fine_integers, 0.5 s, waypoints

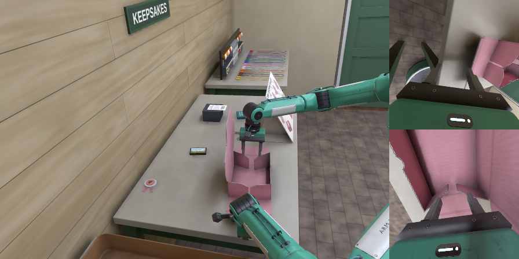R 634 -202 90, 3 -1 -100, 98 20 3, 63. L 548 206 40, 10 -48 -87, 17 -85 49, 62. Base. Camera 338 981 861, 39 -80 -46, -91 -40 -8
63419,-20228,9018,19694,24133,227,6314,54779,20646,4039,26181,2632,731,6245,0,0,0

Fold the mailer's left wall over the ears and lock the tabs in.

63393,-20138,7994,19761,24117,296,6250,56489,12607,7791,25023,2482,911,6379,1,-16,-7
